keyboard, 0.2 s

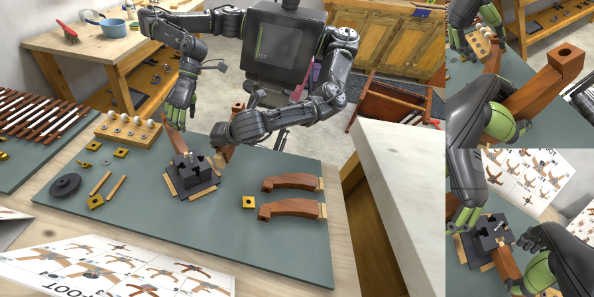R -88 445 548, 1 100 1, -34 1 -94, 60, tips 15 9 124, 21 84 125, 4 84 126, -12 85 122, -28 86 109. L 61 477 497, 33 88 35, 86 -12 -50, 27, tips 16 -26 124, 21 -69 126, 3 -67 125, -12 -66 122, -26 -65 109. Base. Camera 1385, 5 72 69, 100 -7 0

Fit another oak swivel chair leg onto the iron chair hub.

L> a7 f3 w3 k1 e8 j4 x15
